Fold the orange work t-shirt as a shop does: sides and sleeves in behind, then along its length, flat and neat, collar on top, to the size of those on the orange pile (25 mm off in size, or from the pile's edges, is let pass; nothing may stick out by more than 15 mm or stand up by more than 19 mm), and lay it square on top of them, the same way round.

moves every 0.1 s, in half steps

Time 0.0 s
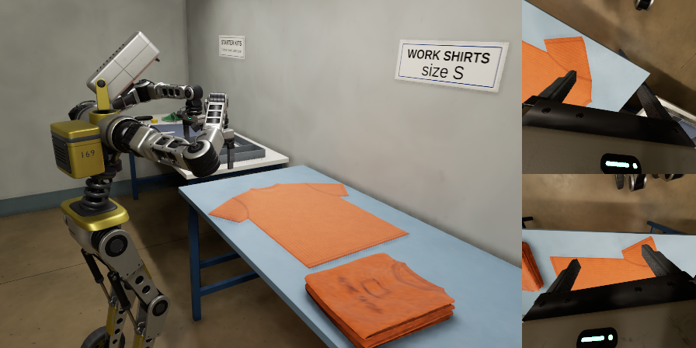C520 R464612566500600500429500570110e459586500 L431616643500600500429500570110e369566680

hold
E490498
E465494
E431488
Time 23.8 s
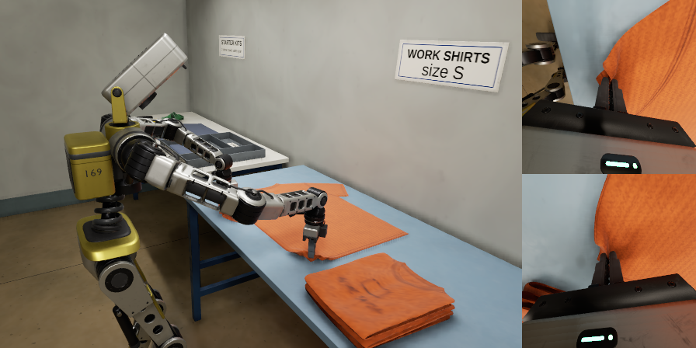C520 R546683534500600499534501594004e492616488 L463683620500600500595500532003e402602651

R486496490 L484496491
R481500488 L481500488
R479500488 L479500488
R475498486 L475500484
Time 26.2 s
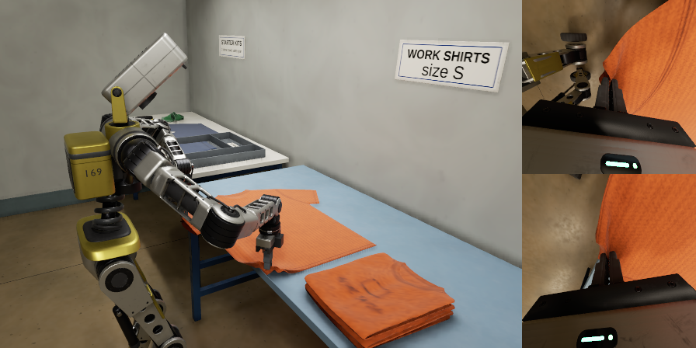C520 R507681511500600499534501594004e478610447 L424681597500600500595500532003e388604656

R477500487 L477498487e500500500
R481500488 L481500488e502500499
R484500489 L484500489
R491500495 L490500493
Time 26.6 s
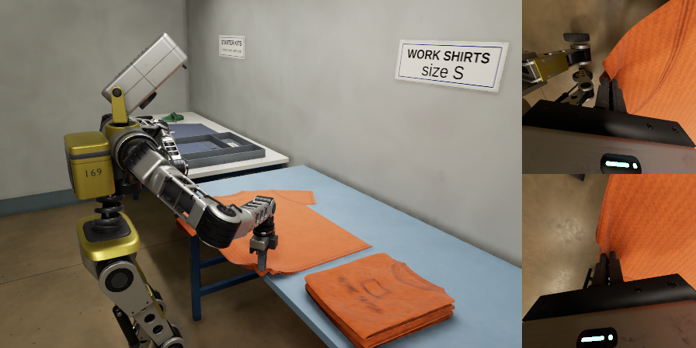C520 R503680508500600499534501594004e476608444 L419681595500600500595500532003e388605656

R496500499 L496500499
hold
hold
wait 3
R500496500499502502500 L500490500500498500500
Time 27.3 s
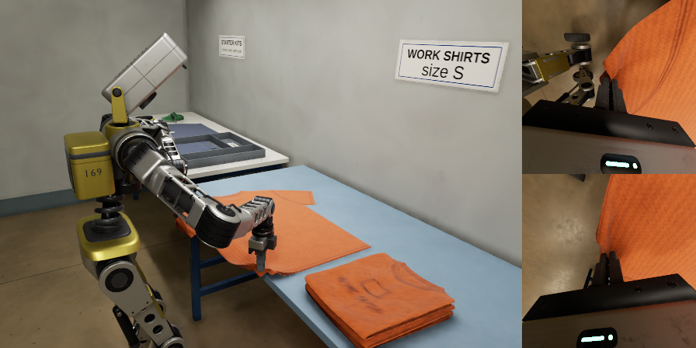C520 R502681508500600499534501594004e476608443 L419681594500600500595500532003e388605656

R500494500501506502500 L500478500
R502494501499510502500 L502472501501498498500
R502492501499510502500 L503472503500496500500
R501490502497510503500 L505470504500496500500
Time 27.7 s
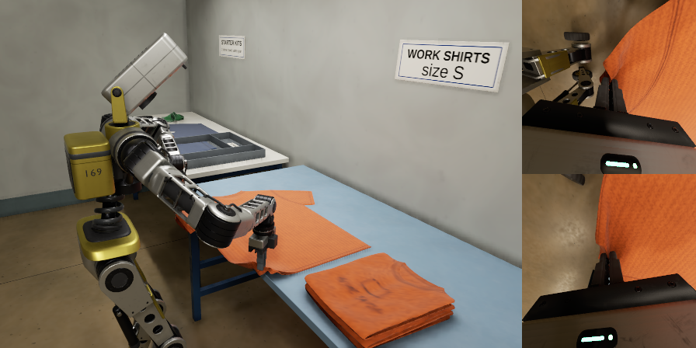C520 R502679508498600499539501592004e476608444 L419675595500600500594500534003e387602657

R502492501497512503500 L507468504500496500500
R504492501497514503500 L511466505
R506490502497514503500 L514464508500496500500
R505490504497516503500 L518464511500496500500
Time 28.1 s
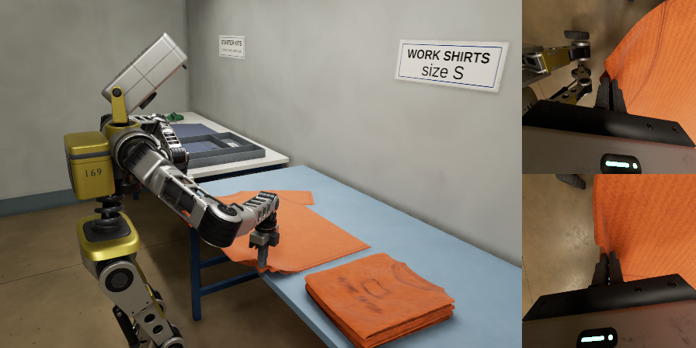C520 R503677508495600497548505588004e477608445 L422668596500600500593500536003e387598658

R505490504497516503500 L519464512500496500500
R507490504496516505500 L523462513500494500500
R509490505494516505500 L528462517500494500500
R510490507495516503500 L532464520499496502500
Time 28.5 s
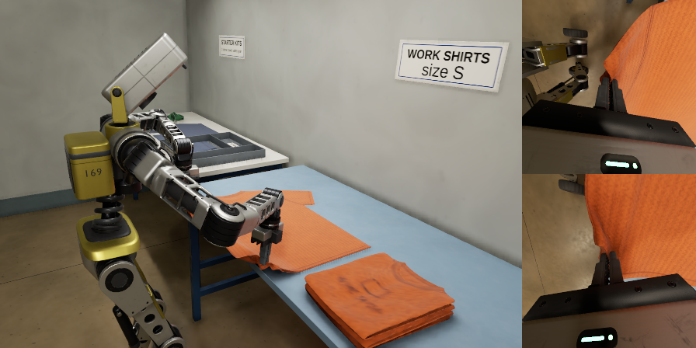C520 R505675509491600495558509581004e479609448 L427659599501600500592500540003e387593659

R512490508495518503500 L536466521500496500500
R513490506494518505500 L539468522500494500500
R514492508494518505500 L541470524502494501500e511474499
R514492508495518503500 L546474528500494500500
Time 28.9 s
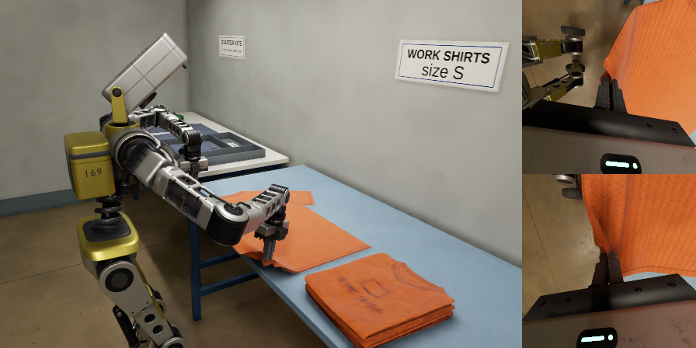C520 R508673511487599493568514572004e481610451 L435652604500600500590500543003e389589658

R516492509495518503500 L548476529500494500500
R516494509494520505500 L550480529500494500500
R516496511493520504500 L554484530501494498500
R518496511493518502500 L555488533501494498500
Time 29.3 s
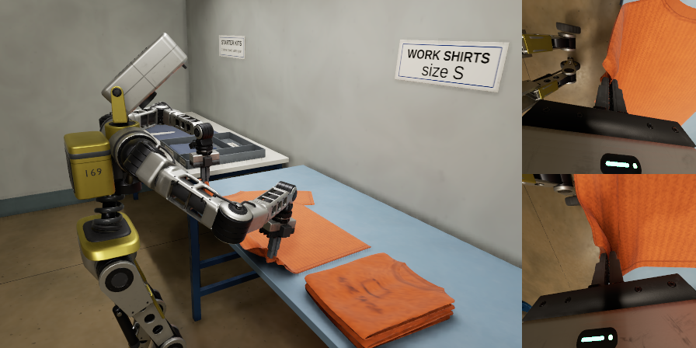C520 R511671513483598490577519561004e484612456 L446648610500600500588500547003e392587657

R518498509493518502500 L554492535500494500500
R518498509493520502500 L555498533500494500500
R518500509493520502500 L555504533502494499500
R518502509493518504500 L555508533502494499500
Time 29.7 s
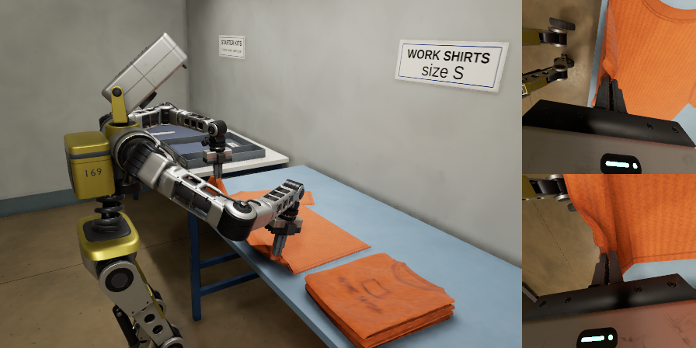C520 R515671515480597488585524548004e486613462 L459647618500600500586500551003e397587655

R518502511493518504500 L554510530500494500500e529498488
R516504511491518502500 L552514530500494500500
R514506508491518502500 L549518531501494498500
R514504508493518502500 L546524528501494498500
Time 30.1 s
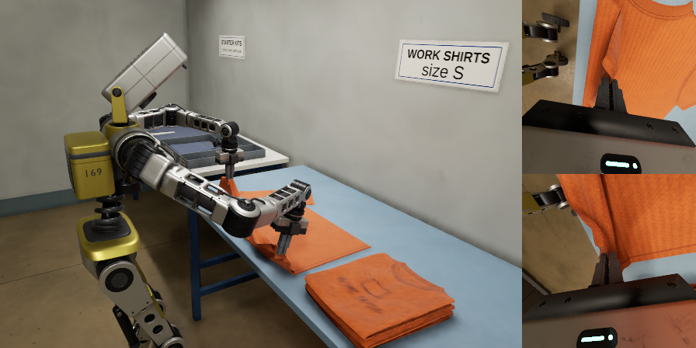C520 R518672518475596485590528534004e488614468 L470650624500600500584500555003e404588652

R514506508493518502500 L545526526
R513508506491516502500 L539530524500496500500
R513508506491516502500 L537532523500494500500
R510508507491516502500 L534532520501494498500
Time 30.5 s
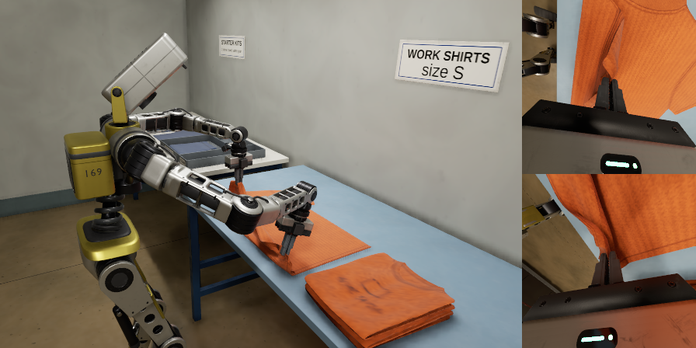C520 R521673519472594483593532521004e490615474 L479657630500600500582501558003e410592648

R508508507491516502500 L528534517502494499500
R507510504494516500500 L525536514
R508510502494514500500 L521536512500496500500
R507510504493514502500 L518534511500494500500
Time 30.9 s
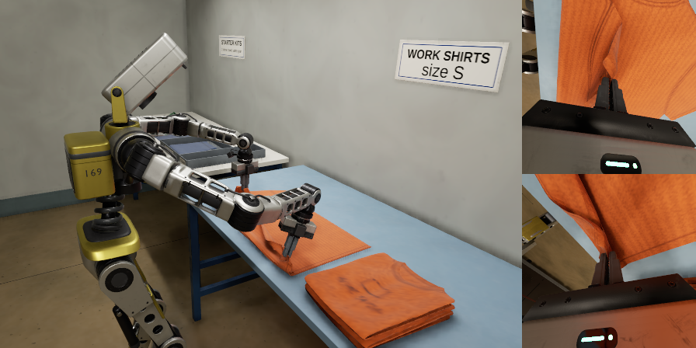C520 R523675520469593481594533508004e491616479 L485664633500600500580500560003e415596643

R505508504493514502500 L516536509501494498500
R503508503494512500500 L512534508501496498500
R502508501494510500500 L509532505500496500500
R502508501494510500500 L507530504
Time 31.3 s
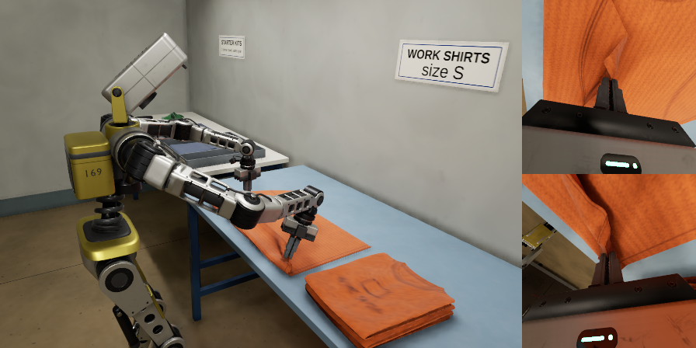C520 R524677521466592480594535498004e491616483 L488672635500600500577500563003e417600640

R502508501494510500500 L504530501500498500500
R502508501494510500500 L501526502500496500500
R500506500496508501500 L502522501e504504493
R500504500498504501500 L502514501
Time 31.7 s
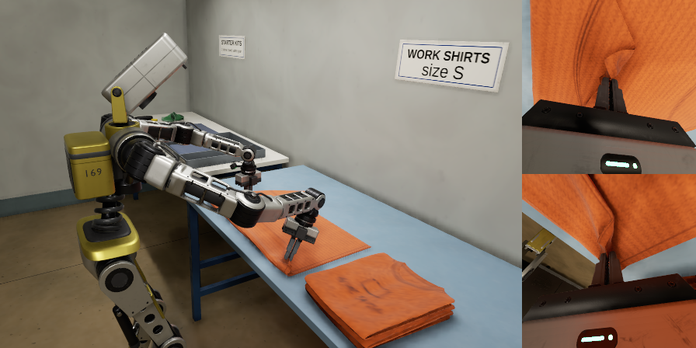C520 R524679521464591479593535490004e491617485 L488678635500600500576500565003e419603638

hold
hold
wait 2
R498500499 L498500499
R496500499 L494500498 B502500499
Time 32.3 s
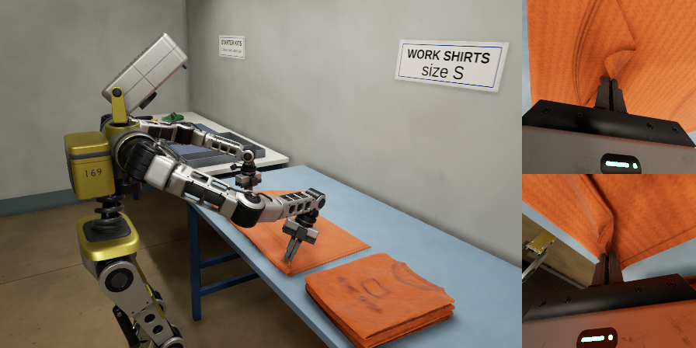C520 R524679521463591478593535489004e491617486 L488678635500600500576500565003e419603638

R493500496 L492500498 B504500498
R491500495 L490500497 B505500498
R488500497 L487500494500498500500 B507500498
R487500496 L483500495 B508500497
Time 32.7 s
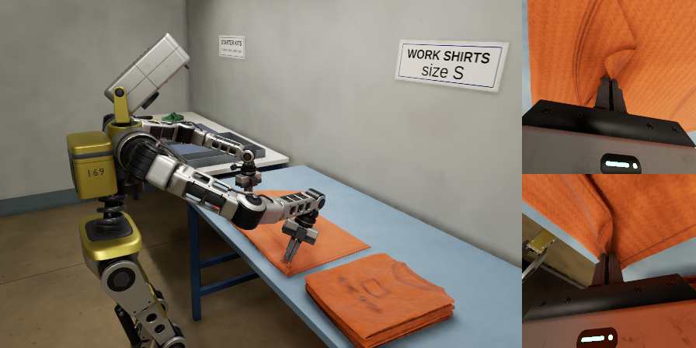C520 R524679520463591479593535489004e492617484 L488678635500600500576500565003e419603641

R485500496 L481500494 B510500496
R481500495 L477500492 B511500496
R479500494500498500500 L475500493500498500500 B512500496
R479500494 L473500493 B513500495
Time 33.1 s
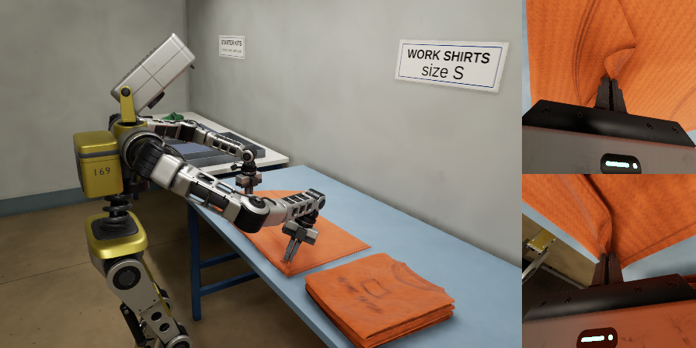C520 R524679520463591479593535488004e494618480 L489678634501600500576499565003e421602647

R477500494 L469500492499498502500 B514500495
R475500491 L467500491 B515500495
R475500493499498502500 L467500491500498500500 B516500495
R473500493 L465502491 B516500494
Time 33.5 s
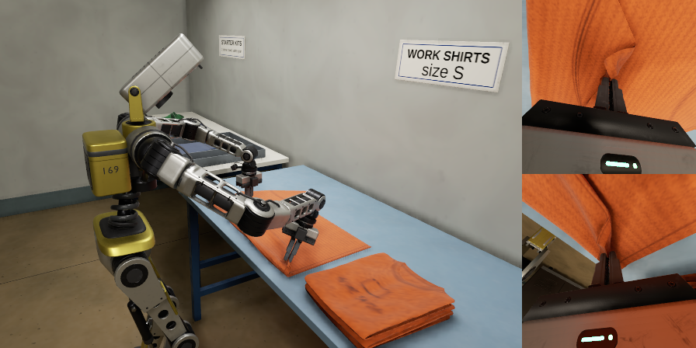C520 R524679520463591479593535488004e498619477 L489678634500600500577499564003e423602654

R472500495500498500500 L465502491500498500500 B516500494
R473500493500498500500 L465500491500496502500e475494516 B516500494
R475500494500498500500 L465500491e478490515 B516500494
R475500494500498500500 L465500492 B516500494
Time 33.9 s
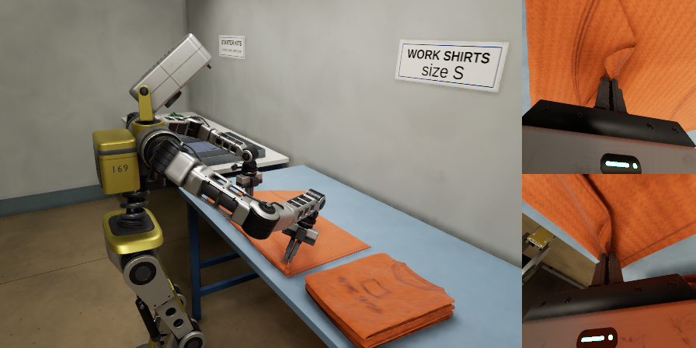C520 R524679519463591479593535488004e501619474 L489678634500600500577500564003e426601660

R474500496500498500500 L465500492500498500500 B516500494
R476500497 L466500494 B515500495
R478500497500498500500 L468500495500498500500 B514500495
R478500497 L471500493500496500500 B513499495
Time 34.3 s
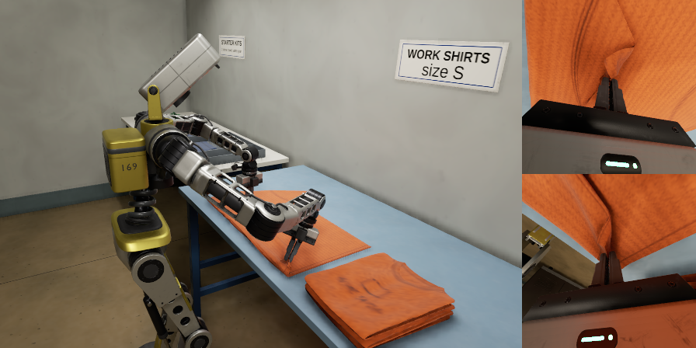C520 R524679520463591479593535488004e504619472 L489678634500600500577500564003e429600666

R480500496500498502500 L473500494 B512499495
R482500496 L475500495 B511500496
R484500501500498500500 L478500497500498500500 B510501497
R485500501 L480500500 B509500497
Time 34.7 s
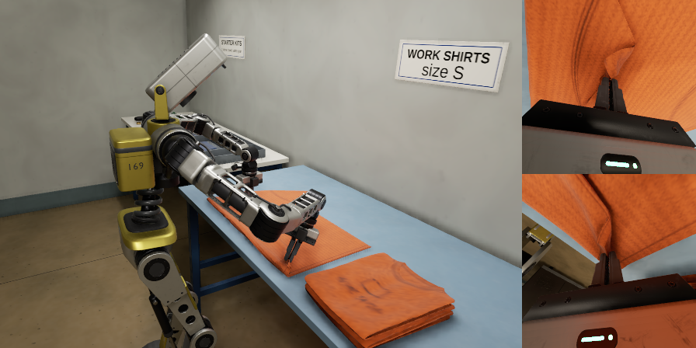C520 R524679520463591479593535488004e506619471 L489678634500600500577499564003e431600670

R490500500 L484500499 B507500498
R494500499 L488500498 B505500498
R496500499 L492500498500498500500 B503500499
R496500499498498500500 L494500501
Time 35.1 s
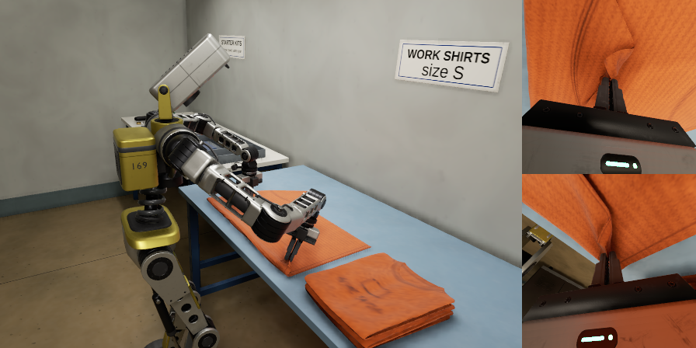C520 R525679520463591479593535488004e508619471 L489678635500600500576500564003e432600672

R498500502
L496500499 B501500499
R498500500 L496500499 B502500499
R496500499 L496500499 B503500499
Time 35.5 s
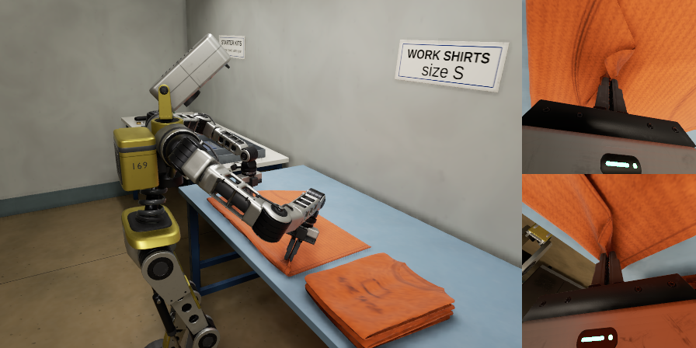C520 R524679520463591478593535488004e508619471 L489678635500600500576499565003e432600672

R492500498 L492500498 B504500499
R492500498 L490500498500498500500 B505500498
R493500496 L488500498 B506500498
R491500496 L487500495 B506500498
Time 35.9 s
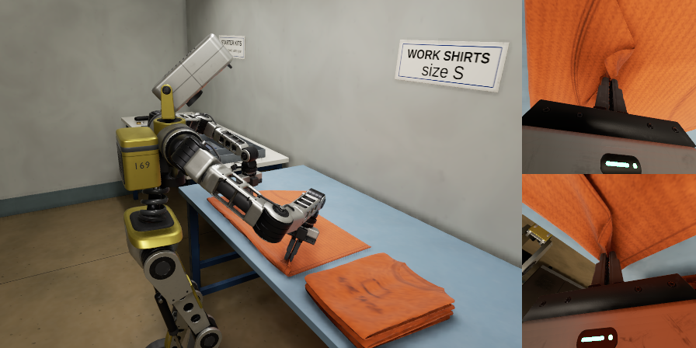C520 R525679520463591479593535488004e509619470 L489678635500600500576499565003e433600674

R488500498 L486500497 B507500498
R486500497500498500500 L484500497 B507500497
R487500495 L483502495 B508500497
R485500495 L481502494500498500500 B509500497
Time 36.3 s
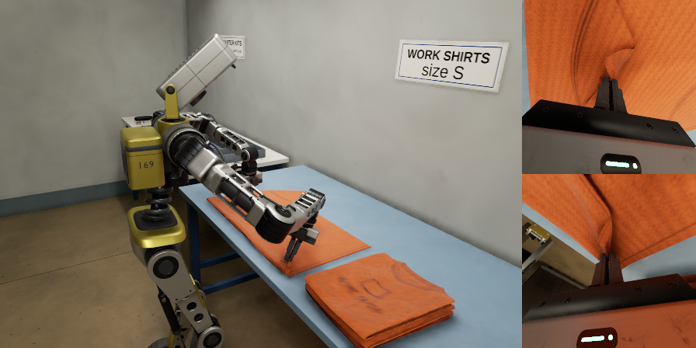C520 R524679520463591479593535488004e510619469 L489678635500600500577499564003e434600676

R485500495 L481500494e493490505 B509500497
R484500497 L479500494500498502500e491490506 B510500496
R482500497500498500500 L479498494 B510500496
R482500497 L476500496 B510500496
